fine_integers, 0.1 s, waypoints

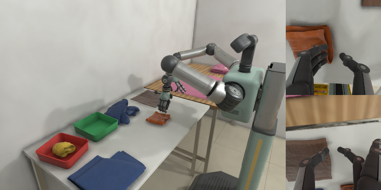R 611 -254 82, -2 0 -100, -100 3 2, 21, tips 0 -20 145, 23 101 131, 0 19 147, -23 101 131. L 522 68 60, 0 4 -100, -6 -100 -4, 32, tips 0 26 145, 23 -23 147, 0 -24 146, -23 -23 147. Base. Camera -90 1233 764, 52 -75 -41, -82 -57 0
61115,-25403,8206,21748,-22398,-237,2130,0,-2035,14471,2303,10067,13097,0,1865,14688,-2303,10059,13101,52165,6756,6048,-31030,898,-6,3170,0,2556,14465,2303,-2298,14661,0,-2383,14648,-2303,-2346,14663,0,0,0

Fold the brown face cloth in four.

61109,-25415,8204,21751,-22400,-237,2199,0,-2099,14509,2303,10321,12850,0,1902,14699,-2303,10355,12807,52249,5493,7287,-31035,902,-1,3153,0,2603,14458,2303,-2316,14646,0,-2436,14598,-2303,-2340,14656,19,45,2
